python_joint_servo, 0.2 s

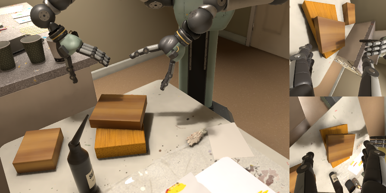R joints -45 142 7 60 -33 82 34, 598 -466 955, -2 49 -87, -4 87 49, 126, tips 0 -75 145, 23 74 147, 0 74 147, -23 74 147. L joints 102 2 -93 67 -44 23 -108, 615 -245 957, 7 -72 -69, -17 -69 71, 126, tips 0 76 145, 23 -74 146, 0 -74 147, -23 -74 147. Torso joints 564. Camera 1421 -172 1400, -82 -10 -56, -7 99 -7
right.servo_j([-0.778, 2.477, 0.119, 1.044, -0.581, 1.430, 0.594])
right.gripper.move(0.126)
right.move_thumb(0.000, -0.075, 0.145)
right.move_index(0.023, 0.074, 0.147)
right.move_middle(0.000, 0.074, 0.147)
right.move_ring(-0.023, 0.074, 0.147)
left.servo_j([1.787, 0.028, -1.627, 1.161, -0.773, 0.396, -1.889])
left.gripper.move(0.126)
left.move_thumb(0.000, 0.076, 0.145)
left.move_index(0.023, -0.074, 0.146)
left.move_middle(0.000, -0.074, 0.147)
left.move_ring(-0.023, -0.074, 0.147)
torso.move(0.564)

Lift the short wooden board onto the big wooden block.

finish()
